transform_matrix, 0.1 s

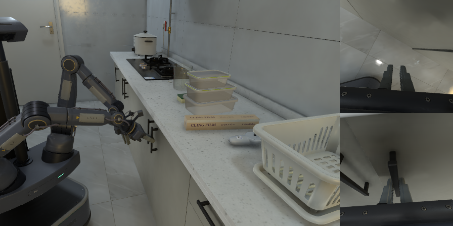R 561 321 668, 52 60 -61, 75 -66 0, 12. L 353 386 555, 18 16 -97, 94 -31 13, 15. Base. Camera 1103 -562 1264, -42 82 -39, 88 47 6
right matrix: 0.402 0.754 0.519 0.561 0.462 -0.657 0.596 0.321 0.791 0.000 -0.612 0.668; gripper: 0.012
left matrix: 0.279 0.942 0.185 0.353 0.937 -0.309 0.162 0.386 0.210 0.128 -0.969 0.555; gripper: 0.015
base: 0.000 0.000 0.000

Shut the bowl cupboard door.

right matrix: 0.414 0.745 0.523 0.568 0.462 -0.667 0.585 0.327 0.785 -0.001 -0.620 0.666; gripper: 0.000
left matrix: 0.279 0.942 0.185 0.353 0.937 -0.309 0.162 0.386 0.209 0.128 -0.969 0.555
